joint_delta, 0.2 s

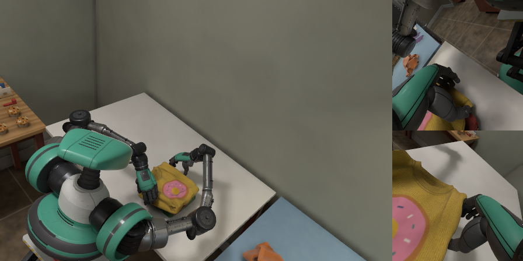R joints 89 30 -61 75 104 -86 -50, 568 -57 74, -9 1 -100, -7 100 2, 57, tips 15 11 125, 20 82 125, 4 83 125, -12 84 122, -28 86 110. L joints 103 37 -83 125 104 -61 -28, 340 -48 75, 8 -2 -100, 38 92 1, 55, tips 19 -13 124, 21 -83 125, 4 -83 125, -12 -84 122, -28 -86 109. Torso joints 141. Base. Camera -354 -625 1197, 69 39 -61, 60 -78 18

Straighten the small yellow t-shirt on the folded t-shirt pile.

R500500500500500499499501t500500500i501501500r500500500l500499500 L497494504478511487467502t494503500i500500500m500500500r500500500l500500499 B500500500
